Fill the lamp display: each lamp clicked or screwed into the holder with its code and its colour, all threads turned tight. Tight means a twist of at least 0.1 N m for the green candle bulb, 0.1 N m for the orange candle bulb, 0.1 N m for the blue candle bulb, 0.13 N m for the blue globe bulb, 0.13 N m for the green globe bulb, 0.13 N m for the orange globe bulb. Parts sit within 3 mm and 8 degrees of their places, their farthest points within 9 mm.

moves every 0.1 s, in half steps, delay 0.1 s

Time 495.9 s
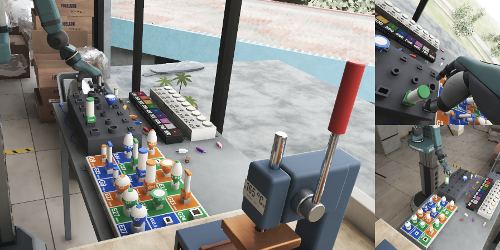C525 R418639603500600500599500516037t515511625i515582625m506544575e357505589

hold
hold
hold
R493510508500498500500t500505500i500495500
R489522513500496500500
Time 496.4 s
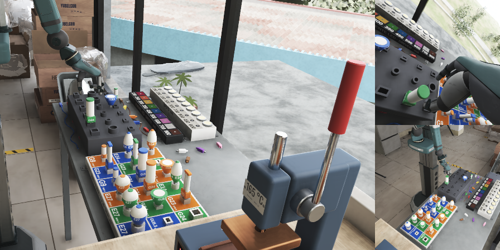C525 R418639603500600500599500517036t515512625i515581625m506544575e358505589

R492536511i500495500
R497544506t500500499i500499500
R499538503t500504500i500495500m500500499
R500526500t500502500i500499500m500500499
R499514498t500505500i500495500
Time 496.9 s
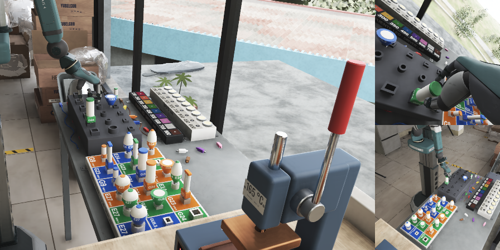C525 R417649605500600500598500518027t515518624i515575625m506544574e363512591

Rt499500500i500501500m500500501
Rt500499500m500500501
Rt500499500
Rt500505500i500496500
Rt500505500
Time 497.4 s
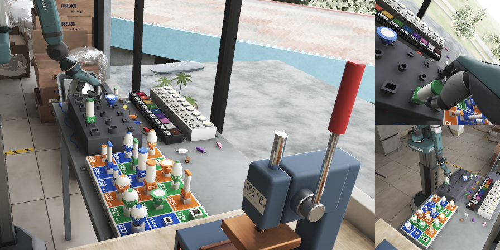C525 R417650605500600500598500518025t515519624i515575625m506544575e364513591

Rt500505500i500495500
Rt500504500i500495500
Rt500504500
Rt500504500i500495500
Rt500502499i500497499
